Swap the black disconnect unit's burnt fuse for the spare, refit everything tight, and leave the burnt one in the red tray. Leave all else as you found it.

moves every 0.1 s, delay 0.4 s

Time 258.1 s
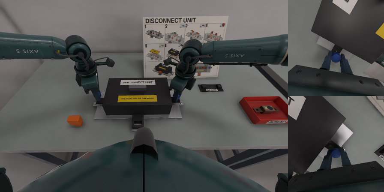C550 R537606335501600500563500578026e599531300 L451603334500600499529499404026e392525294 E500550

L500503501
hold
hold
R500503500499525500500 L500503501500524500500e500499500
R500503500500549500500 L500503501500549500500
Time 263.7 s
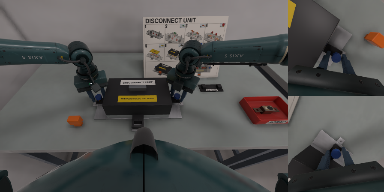C550 R536607335501600499585499448036e599531300 L451607334500600499409499459036e392528295 E500550

R500500500500444501500e500499500 L500500500501444500500e501497500
R501500500500459500500 L500500500500459500500
R500500500500475500480 L500500500500475500480
R499500500500488500500 L500500500500488500500
hold
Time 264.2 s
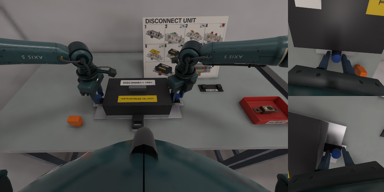C550 R536607335501600500585500553036e599532300 L451607334500600500496500400036e392527295 E500550

R500500500
R500500500500505500500 L500500501500505500500
R500500500500525500500 L500500501500525500500
R500500500500547500500 L500500501500547500500
R500500500500556500500 L500500501499557500500e500500500
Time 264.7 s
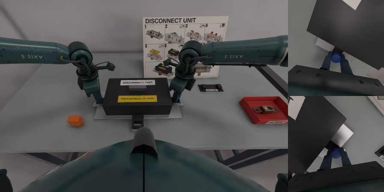C550 R536607335501600500562500578026e599532300 L451607334500600499530499404026e392526295 E500550

R500500500500558499500e499495500 L500500501499559500500
R500500500500558499500 L500500501499559500500
R500500500500558499500 L500500501499559500500
R500500500500559499500 L500500501499560500500e501499501
R500500500500560499500 L500500501499560500500
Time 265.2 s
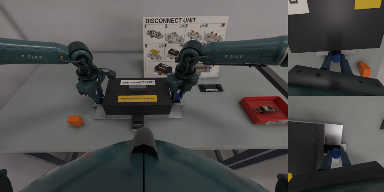C550 R536607335500600499600500509026e599531300 L451607334500600500451499413026e392527295 E500550

R500500500500560498500 L500500501499560500500
R500500500500558498500 L500500501499559500500
R500500500500559499500e498497501 L500500501499559500500
R500500500500558499500 L500500501500558500500
R500500500500559499500 L500500501500560500500
